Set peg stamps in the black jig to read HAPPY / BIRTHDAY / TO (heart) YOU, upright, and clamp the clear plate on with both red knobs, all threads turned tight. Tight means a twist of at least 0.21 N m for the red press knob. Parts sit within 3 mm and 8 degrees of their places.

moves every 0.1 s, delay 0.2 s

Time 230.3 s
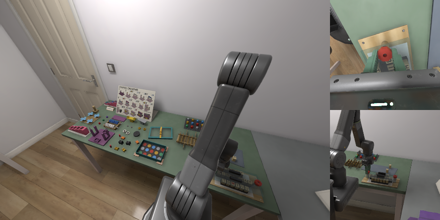C538 R576674328500600500560500580029e552525324

R499499500500552500500
R499499500500551500500
R499499500500551500500
R499499500500548500500
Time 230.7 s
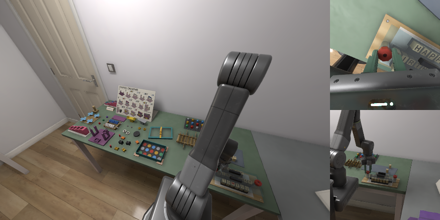C538 R576674328500600500599500514029e552526324

R499499500500530500500
R500499500500511500500
hold
hold
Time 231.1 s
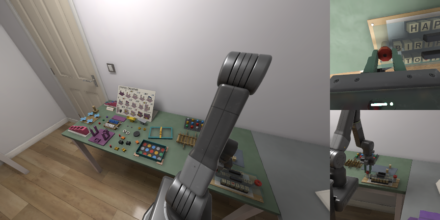C538 R576674328500600500592500460029e552526324

R499499500500500500510
R499499500500500500509
hold
hold
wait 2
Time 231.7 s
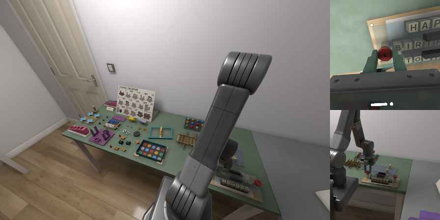C538 R576674328500600500591500459038e552526324

R500499499500496500500
R500499499500478500500
R499500499500459500500
R499500500500450500500
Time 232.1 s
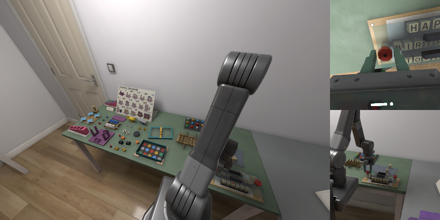C538 R576673328500600500592500461038e552525324

R500500500500448500500
R500499500500448500500
R499499499500449500500
R499500499500449500500
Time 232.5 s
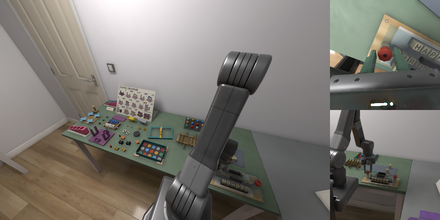C538 R576673328500600500596500530038e552525324

R500500500500448500500
R500500500500448501500
R499499499500449501500
R499499499500449500500
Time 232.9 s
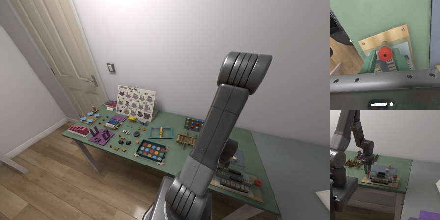C538 R576673328500600500547500588038e552525324

R499500500500448500500
R499500500500448500500
R500500500500448500500
R500499499500448500500
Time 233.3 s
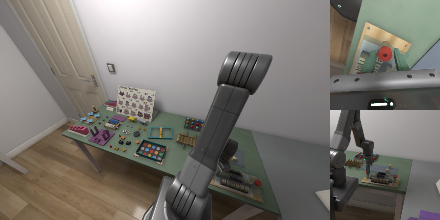C538 R576673328500600500471500596038e552525324

R500499499500449500500
R499500499500449500500
R499500500500448500500
R499500500500448500500
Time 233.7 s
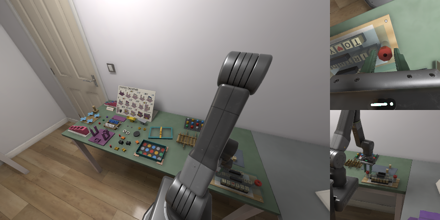C538 R576673328500600500412500547038e552525323

R500499500500449500500
R500499499500449500500
R500500499500448500500
R499500500500448500500
